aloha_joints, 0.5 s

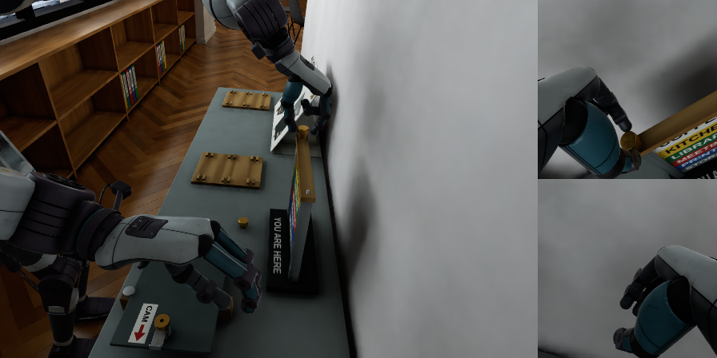R joints 15 105 -40 122 -24 -56 133, 579 -623 274, 59 -27 -76, 69 -32 65, 29, tips 21 33 153, 30 83 154, 6 83 155. L joints 108 8 -99 82 59 -67 73, 778 -207 305, 0 0 -100, -98 19 0, 16, tips 21 -33 154, 24 -84 155, 9 -55 93. Torso joints 532. Base. Camera 554 -896 663, 17 79 -58, 98 -16 7
[1.893, 0.144, -1.734, 1.440, 1.037, -1.173, 1.266, 0.13, 0.021, -0.033, 0.154, 0.024, -0.084, 0.155, 0.009, -0.055, 0.093, 0.258, 1.833, -0.704, 2.138, -0.423, -0.982, 2.317, 0.25, 0.021, 0.033, 0.153, 0.030, 0.083, 0.154, 0.006, 0.083, 0.155, 0.532, 0.000, 0.000, 0.000]

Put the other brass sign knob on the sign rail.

[1.933, 0.200, -1.717, 1.627, 0.946, -1.214, 1.408, 0.20, 0.021, -0.028, 0.154, 0.022, -0.088, 0.154, 0.009, -0.055, 0.093, 0.258, 1.834, -0.705, 2.139, -0.424, -0.983, 2.318, 0.24, 0.022, 0.033, 0.153, 0.030, 0.083, 0.154, 0.006, 0.083, 0.155, 0.532, 0.000, 0.000, 0.000]
